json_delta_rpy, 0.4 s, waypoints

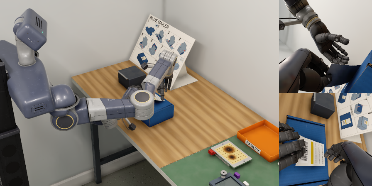R 618 -87 131, -9 -17 -98, 46 87 -19, 73, tips 15 3 125, 21 90 126, 4 91 125, -13 92 122, -27 89 109. L 551 -40 124, 80 47 -36, -49 18 -85, 0, tips 17 -43 123, 22 -55 125, 3 -52 126, -13 -47 121, -28 -50 109. Base. Camera -377 -1495 1221, 45 72 -53, 85 -53 0

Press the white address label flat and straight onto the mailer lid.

{"right": {"position": {"x": -10.9, "y": 20.2, "z": -41.1}, "rotation": {"roll": 0.2, "pitch": -0.3, "yaw": 0.0}, "thumb": {"thumb_x": 0.2, "thumb_y": 0.6, "thumb_z": 0.0}, "index": {"index_x": 0.0, "index_y": -0.2, "index_z": 0.0}, "middle": {"middle_x": 0.0, "middle_y": 0.6, "middle_z": 0.0}, "ring": {"ring_x": 0.0, "ring_y": 0.2, "ring_z": 0.0}, "little": {"little_x": -0.7, "little_y": 2.9, "little_z": -0.7}}, "left": {"position": {"x": -6.1, "y": -0.5, "z": -21.0}, "rotation": {"roll": -0.7, "pitch": 10.7, "yaw": -0.1}, "thumb": {"thumb_x": 0.6, "thumb_y": -13.4, "thumb_z": -5.8}, "index": {"index_x": -1.0, "index_y": 11.0, "index_z": -4.0}, "middle": {"middle_x": 0.6, "middle_y": 4.1, "middle_z": -2.1}, "ring": {"ring_x": 0.0, "ring_y": 1.0, "ring_z": 0.0}, "little": {"little_x": 0.0, "little_y": 0.1, "little_z": 0.0}}, "base": {"forward": 0.1, "left": 0.0, "turn_left": 0.0}}
